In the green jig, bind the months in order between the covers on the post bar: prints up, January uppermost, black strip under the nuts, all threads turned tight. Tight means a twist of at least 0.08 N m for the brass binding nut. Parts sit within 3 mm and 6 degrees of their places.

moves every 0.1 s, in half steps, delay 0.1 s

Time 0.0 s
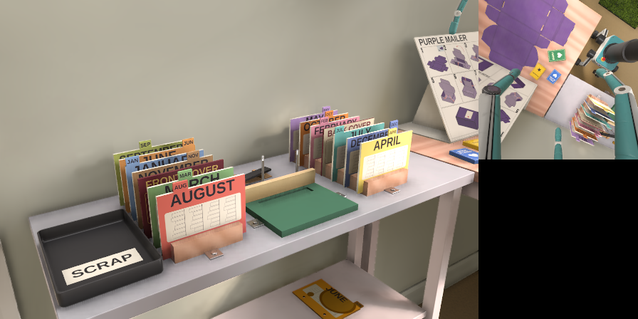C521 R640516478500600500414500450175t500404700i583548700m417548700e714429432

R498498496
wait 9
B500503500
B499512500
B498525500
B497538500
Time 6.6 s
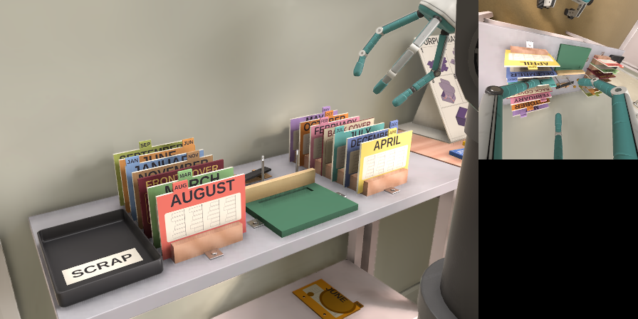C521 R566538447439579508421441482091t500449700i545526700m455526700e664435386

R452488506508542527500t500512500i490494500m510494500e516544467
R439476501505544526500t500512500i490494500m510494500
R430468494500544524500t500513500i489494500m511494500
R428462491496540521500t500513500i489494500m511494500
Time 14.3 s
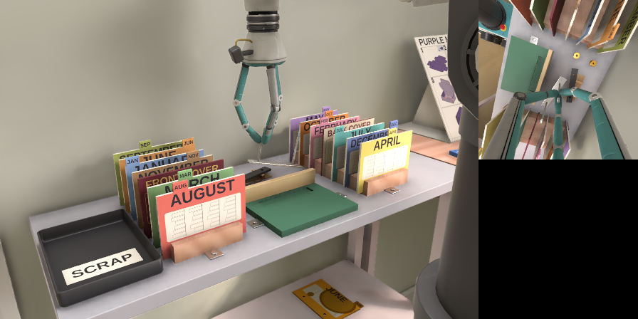C521 R512561448500600500463500593001t500494699i507504700m494504700e595487410

R514466434499484498500i492495497m508496497
R519482419499480498500t500505498e541498493
R518496418500480500500e542502490
R517510426500484500500
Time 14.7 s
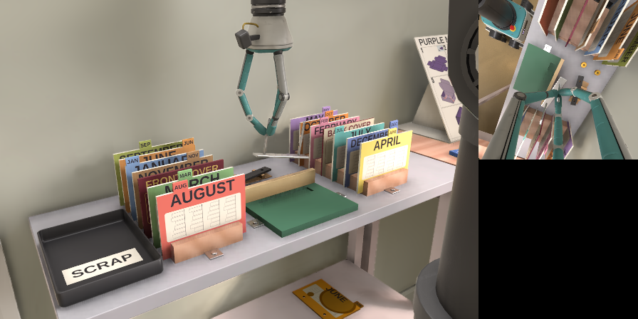C521 R514555438500600500454500589001t500494699i507504700m494504700e600486409

R514522443498488501500
R510530465
R506526480499496498500
R503516492499498498500
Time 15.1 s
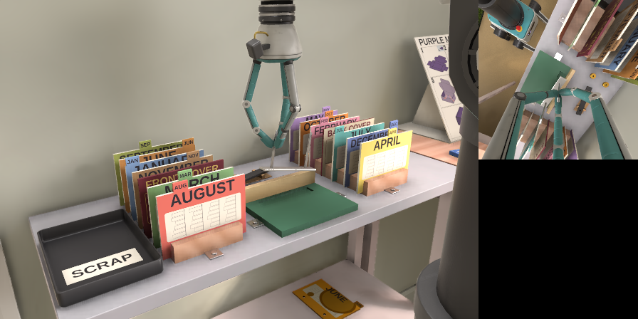C521 R516559429500600500448500586001t500494699i507504700m494504700e605487407

hold
hold
hold
hold
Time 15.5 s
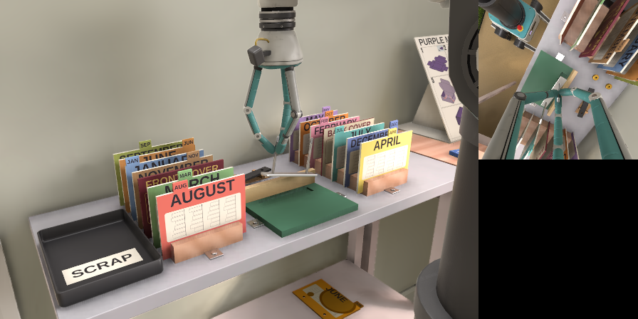C521 R517561428501600499448501585001t500494699i507504700m494504700e605488407

hold
R494506496
R489516496501498502500
R484526494
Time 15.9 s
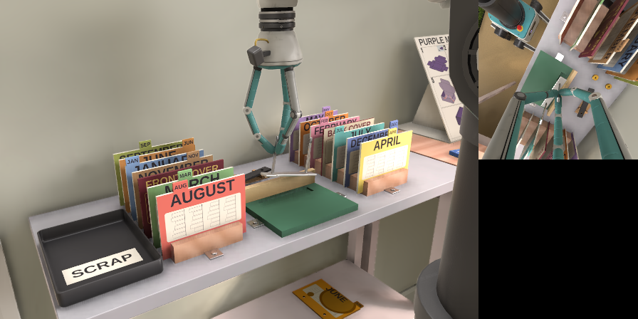C521 R516561428500600499448501585001t500494699i507504700m494504700e605488407

R482530495502496499500
R484530494
R487528495502496499500
R495522498
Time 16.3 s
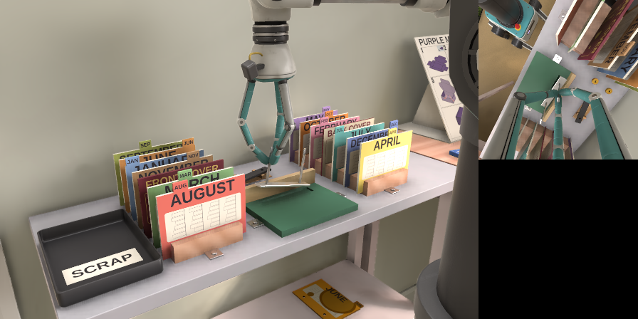C521 R513567428501600500446500584001t500494699i507504700m494504700e602490406

R502518499m509497497
R506512499
R508510499
R505512498
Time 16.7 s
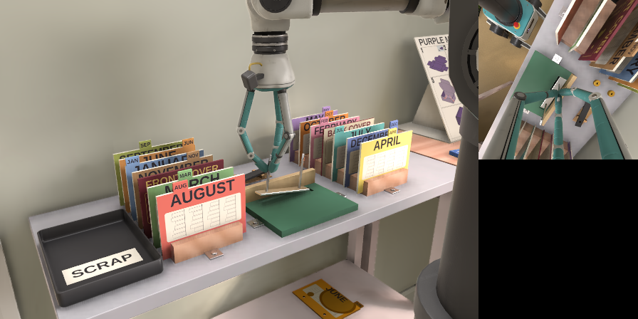C521 R514570428500600500445500584001t500494699i507504700m494504700e602491405

R503516497
R498518495
R495518494
R494516492t500503499i492496497m507497497
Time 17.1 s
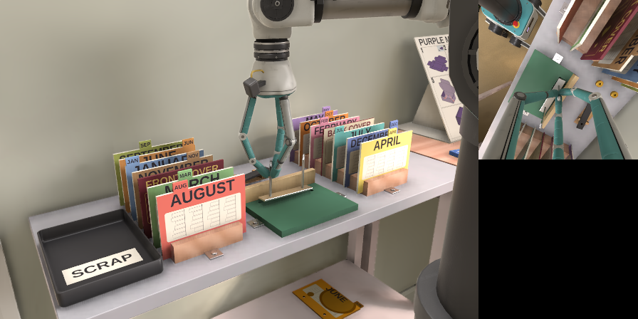C521 R514573428500600500445500584001t500494699i507504700m495504700e602492404

R495512494i493497497m506497497
hold
Ri493496497
hold
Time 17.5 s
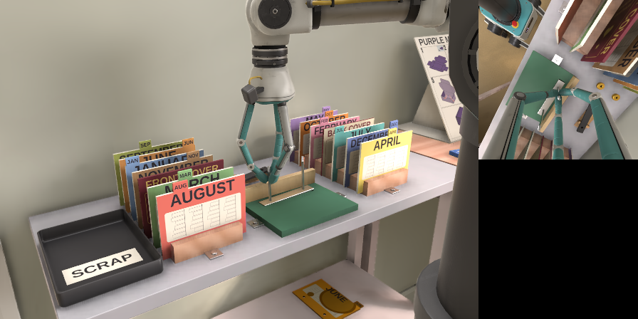C521 R513575427500600500445500584001t500494699i507504700m494504699e601493403

hold
R498498496
hold
R496498495
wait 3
R499500498
hold
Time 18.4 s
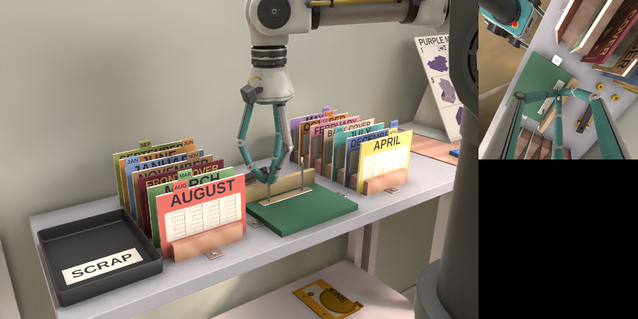C521 R513575427500600500445500584001t500494699i507504700m494504699e601493403

hold
hold
Rt500502500i497498499m503499499
Rt500501500i500500501m501500500
Rt500499500i501501500m499501500
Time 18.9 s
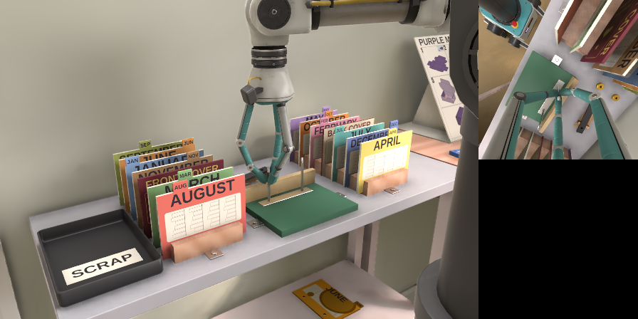C521 R513575427500600500445500584002t500494700i507504700m494504699e601493403

Rt500498500i501501500m499501500
Rt500497499i502501499m498501499
Rt500497500i503501500m498501500
Rt500492500i507504500m493504500
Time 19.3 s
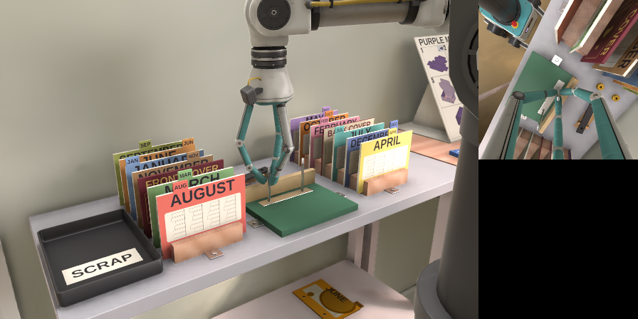C521 R513575427500600500445500584007t500491699i509505700m492505699e601493403

Ri505503500
hold
hold
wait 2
R502476499
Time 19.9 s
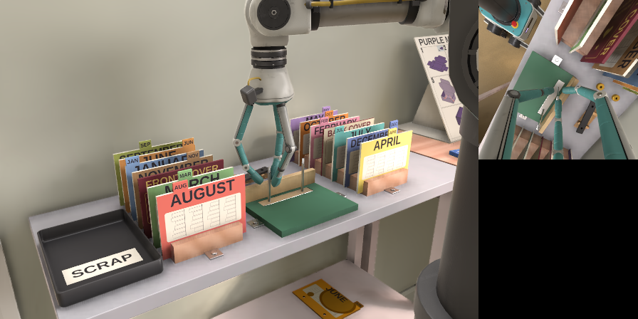C521 R513575427500600500445500584021t500483700i514508700m485509699e601493403

R505452502
R514422511500502500500
R525406522500504500500e531456526
R542404540
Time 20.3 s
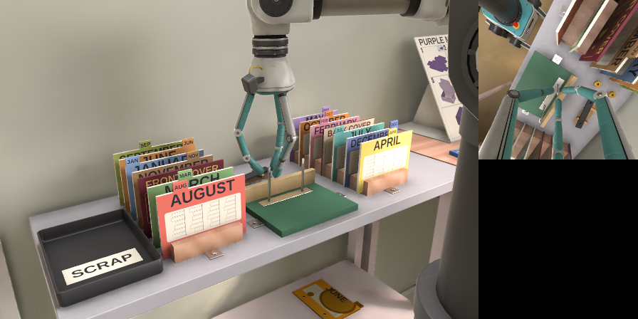C521 R514569428500600500446500584021t500483700i514509700m485509699e602492405

R558416555500504500500
R575442569
R583462579
R591480586
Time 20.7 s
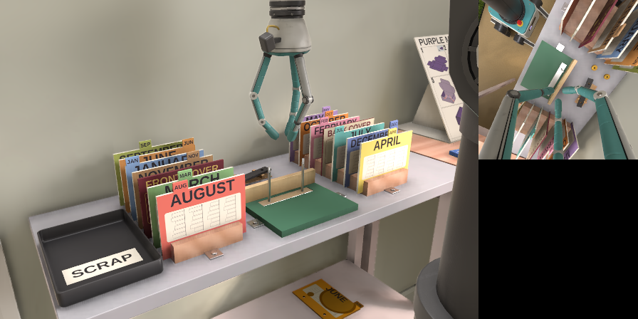C521 R523555436500600501448499585021t500483700i514509700m485509699e610483408

R593488590
R594492592
R594494592
R593498590
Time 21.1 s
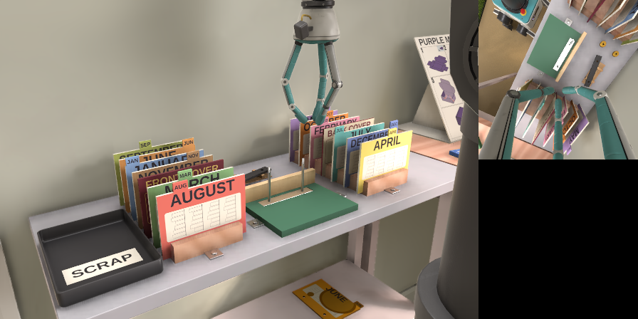C521 R538553451500600500448500585021t500483700i514509700m485509699e620477409

R590504584
R576508571
R559512554
R534508533
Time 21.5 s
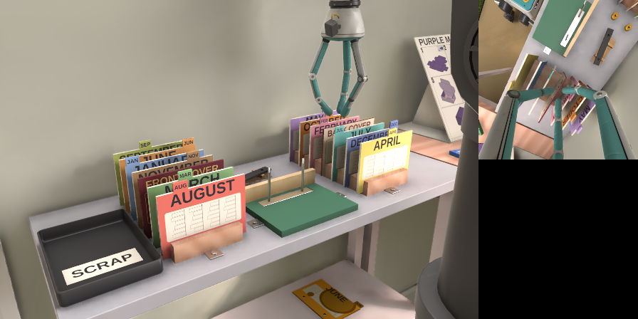C521 R554554466500600500448500585021t500483700i514509700m485509699e625473408

hold
R505498502
hold
hold
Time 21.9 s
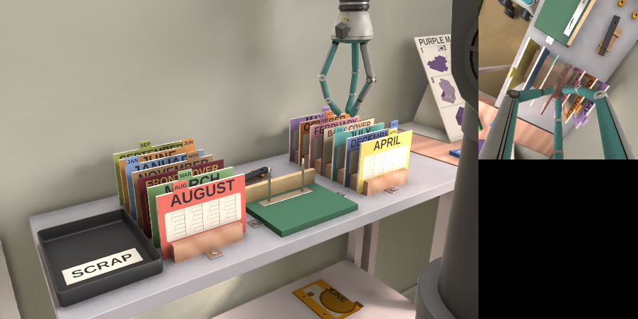C521 R558555471500600500448500585021t500483700i514509700m485509699e626472408

hold
R502510499
R505522502
R508536503
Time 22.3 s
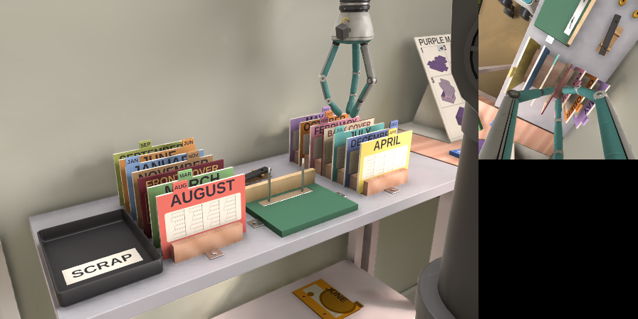C521 R559556471500600500448500585021t500483700i514509700m485509699e626472408

R508540503t500503500i497498500m502499500e492508501
R504540500t500505500i495497500m504497500
R501534497500500500500t500505500
R498522496t500505500i495497500m504498500
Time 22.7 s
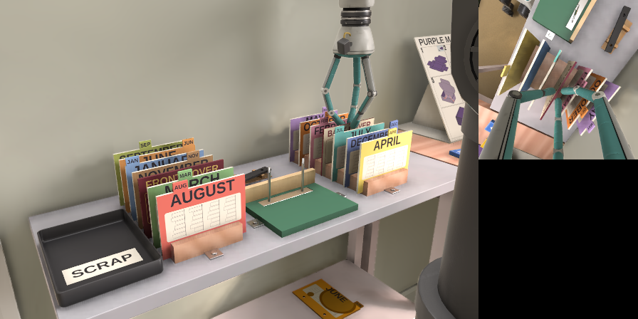C521 R560563472500600500448500585013t500487700i511506700m488507699e625474408

Rt500505500i495497500m504498500
Rt500505500i495497500m504498500
R501498497t500500499i495496500m504497500
Rt500505498i495496497m504497498
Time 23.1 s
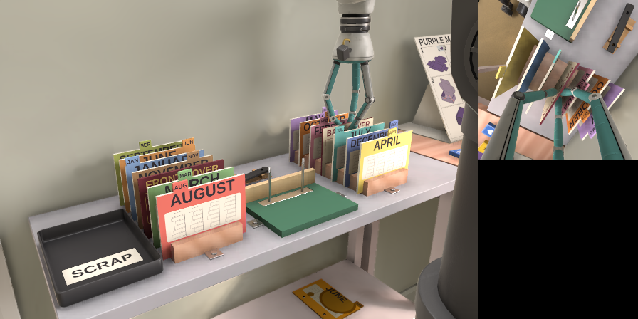C521 R560565471500600500448500585005t500491700i506505700m492505700e624475408

Rt500513495i487491493m512492494
Rt500520492i479487488m520488489
Rt500520492i478485488m522486489
Rm521486489
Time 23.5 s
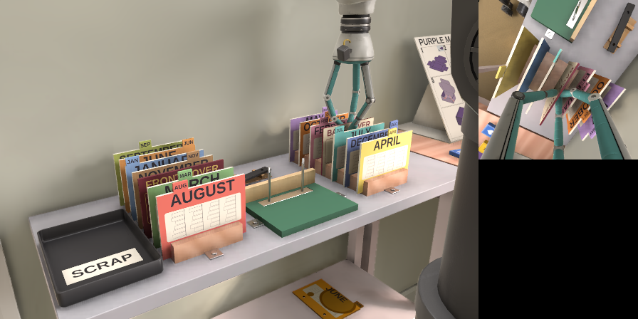C521 R560566472500600500448500585000t500493699i503504699m495504698e624475408

R499494498
hold
hold
R498474496
R498448496
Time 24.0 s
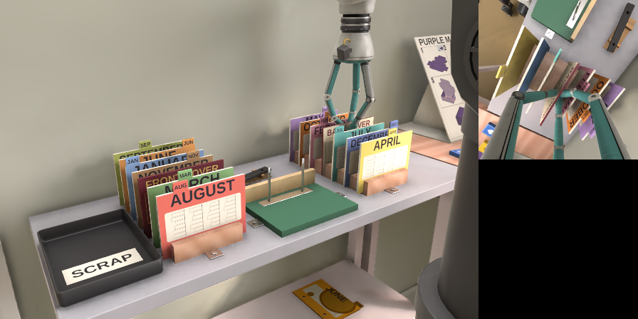C521 R560565472500600500448500585000t500493699i503504699m495504698e624475408

R499410498
R501386497
R499370498
R498368495498502501500
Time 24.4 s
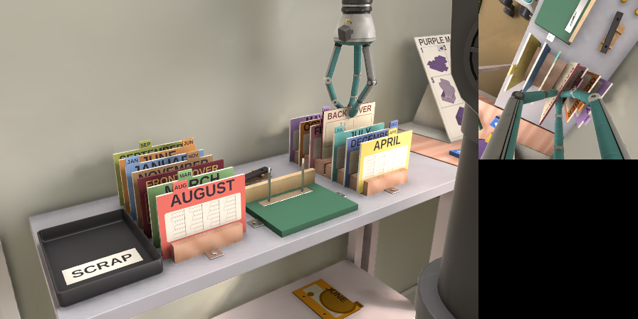C521 R560554472500600500448500585000t500493699i503504699m495504698e627470409

R493380494494508507500
R486398493490514511500
R478420490487522519500
R473440488482526523500
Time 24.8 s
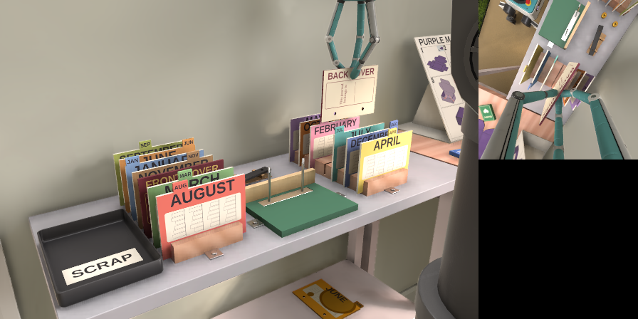C521 R559534471497600498451500587000t500493699i503504699m495504698e629464410

R472454486482530528500
R471464484481532531500
R470472483481534531500e524492489
R470476483479534531500
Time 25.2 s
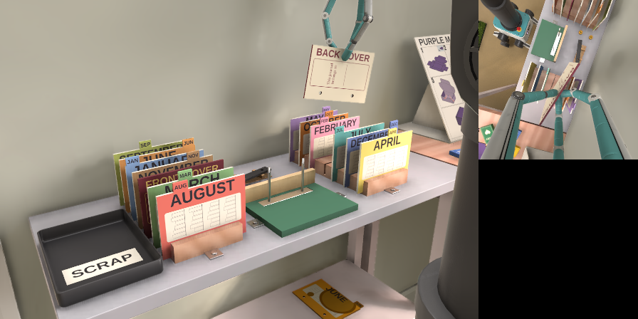C521 R553525469481598490466503594000t500493699i503504699m495504698e631462410

R472482482479532531500
R472488482481532531500
R474492481481532531500
R475496478481534531500
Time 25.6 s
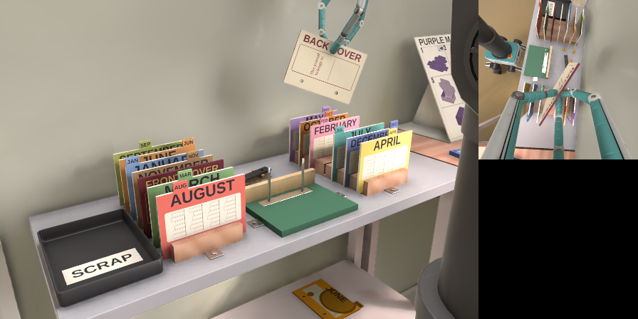C521 R547522466461591485483509598000t500493699i503504699m495504698e636461408

R477500478481534531500
R479504477481532531500
R479508477479532531500
R478514475478532530500
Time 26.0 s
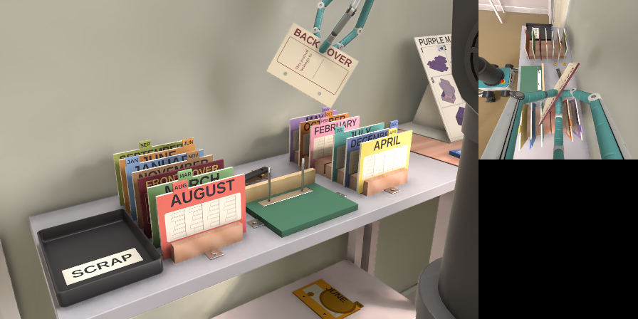C521 R542521463443581485500519598000t500493699i503504699m495504698e642462403

R480516474478534530500
R481520471480534529500
R483522472480534529500
R482526471481532531500
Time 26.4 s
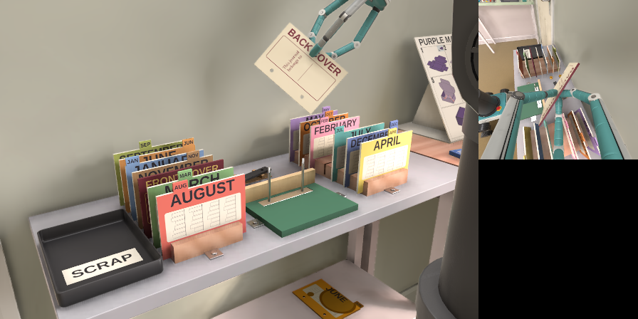C521 R537524460428568488514532594000t500493699i503504699m495504698e648462397

R484528470478532530500
R485532467478534530500
R485532467478534530500
R485536463480534529500
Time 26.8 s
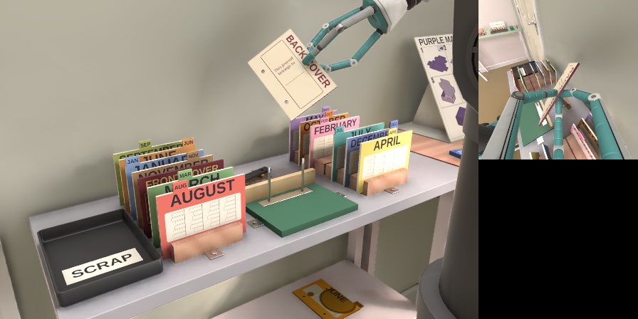C521 R534528456416553496525546585000t500493699i503504699m495504698e653463392

R485536463480534529500e516528462
R487538462479534527500e512538459
R486540460477534528500e510550449
R488540459477534528500e508564439
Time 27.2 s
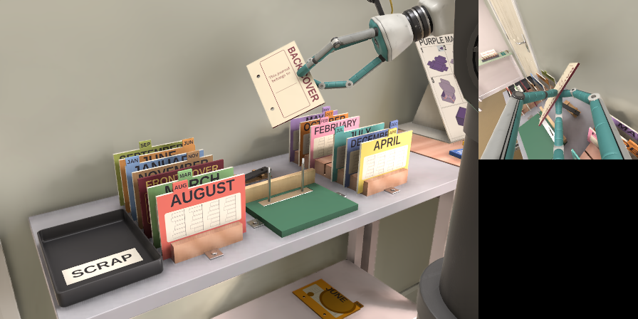C521 R531533451408539508532561573000t500493699i503504699m495504698e656466385

R490542458479534527500e503580424
R492542458479534527500e497594405
R493542455479534527500e491602386
R497542453479536527500e482606372
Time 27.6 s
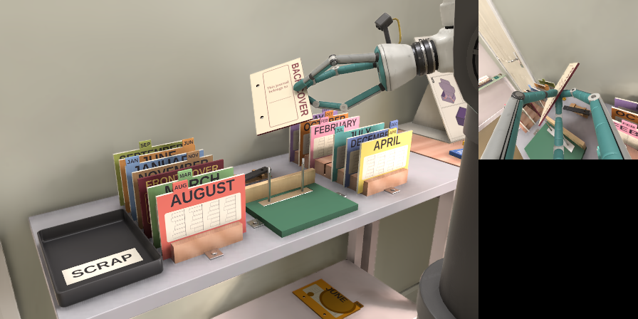C521 R529540445406526522534574558000t500493699i503504699m495504698e657478374

R498542452478536525500e475600366
R498542451478536525500e466592364
R498542451478536525500
R497542449478536525500
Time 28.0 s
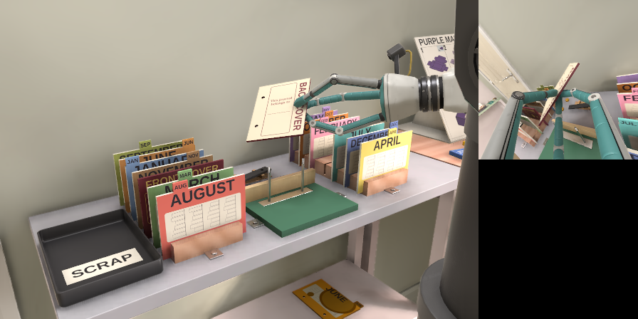C521 R529546439409515538532586541000t500493699i503504699m495504698e653494354

R499540448478538525500e433574346
R500538445478538525500e425564343
R501536445479538522500e417554344
R503536444479538522500
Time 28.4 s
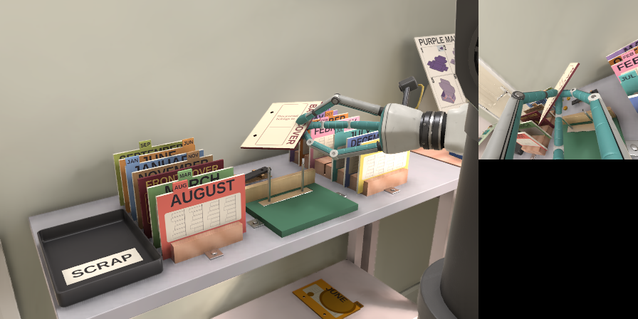C521 R529553432417508556525594523000t500493699i503504699m495504698e643506329

R503534444479538522500
R504534441479540522500
R504532441480540520500
R505528443480538520500
